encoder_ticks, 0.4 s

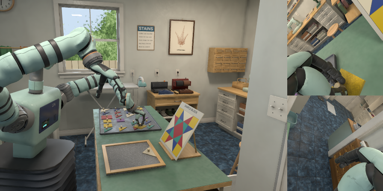R joints 143 83 -100 94 -120 109 -159, 499 -309 1286, 0 0 -100, 94 -34 0, 81, tips 13 -10 103, 18 89 104, 3 90 105. L joints 107 64 -103 108 93 -95 139, 550 249 977, 1 4 -100, -77 -64 -3, 6, tips 13 -29 104, 20 -45 105, 5 -50 106. Torso joints 231. Base. Camera 658 -953 1447, -7 97 -23, 100 8 1
3678,2992,914,3121,685,3286,243,81,13,-10,103,18,89,104,3,90,105,3271,2782,877,3280,3106,964,3633,6,13,-29,104,20,-45,105,5,-50,106,231,0,0,2048

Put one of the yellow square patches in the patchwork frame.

3678,2992,914,3122,685,3286,244,81,13,-10,103,18,89,104,3,90,105,3264,2611,936,3169,3080,1006,3516,5,13,-29,104,20,-45,105,5,-49,105,232,0,0,2048
